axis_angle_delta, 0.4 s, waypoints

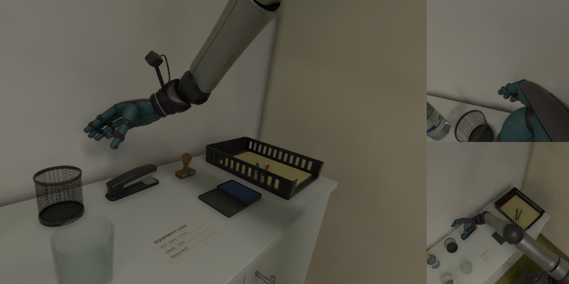R 734 201 163, -4 75 -66, 100 5 0, 96, tips 15 -13 123, 21 106 124, 4 106 125, -13 107 122, -28 104 102. Camera 228 398 330, 63 -71 -30, -72 -69 11

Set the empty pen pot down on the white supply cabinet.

done
